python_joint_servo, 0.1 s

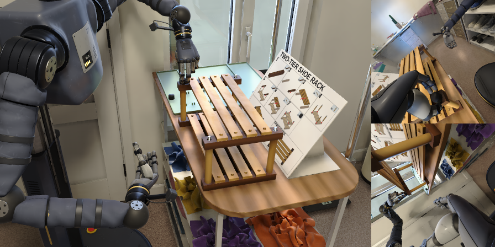R joints -14 32 -14 99 120 -79 55, 290 -99 129, -30 77 56, 24 63 -74, 96, tips 15 -12 123, 21 106 124, 4 106 125, -13 107 122, -28 104 102. L joints 103 86 -116 130 104 -48 -36, 363 253 203, -1 0 -100, -34 94 0, 30, tips 16 -24 124, 23 -69 125, 6 -69 125, -10 -41 62, -21 -40 55. Torso joints 817. Base. Camera 524 -968 806, -10 83 -55, 99 12 -1
right.servo_j([-0.241, 0.551, -0.241, 1.725, 2.086, -1.377, 0.957])
right.gripper.move(0.096)
right.move_thumb(0.015, -0.012, 0.123)
right.move_index(0.021, 0.106, 0.124)
right.move_middle(0.004, 0.106, 0.125)
right.move_ring(-0.013, 0.107, 0.122)
right.move_little(-0.028, 0.104, 0.102)
left.servo_j([1.800, 1.509, -2.027, 2.265, 1.810, -0.830, -0.627])
left.gripper.move(0.030)
left.move_thumb(0.016, -0.024, 0.124)
left.move_index(0.023, -0.069, 0.125)
left.move_middle(0.006, -0.069, 0.125)
left.move_ring(-0.010, -0.041, 0.062)
left.move_little(-0.021, -0.040, 0.055)
torso.move(0.817)
base.move(0.000, 0.000, 0.000)

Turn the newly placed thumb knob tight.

right.servo_j([-0.238, 0.550, -0.242, 1.722, 2.086, -1.378, 0.958])
left.servo_j([1.794, 1.529, -2.023, 2.300, 1.715, -0.799, -0.472])
left.gripper.move(0.022)
left.move_thumb(0.015, -0.029, 0.124)
left.move_index(0.023, -0.065, 0.125)
left.move_middle(0.006, -0.065, 0.125)
left.move_ring(-0.010, -0.040, 0.066)
left.move_little(-0.021, -0.039, 0.059)
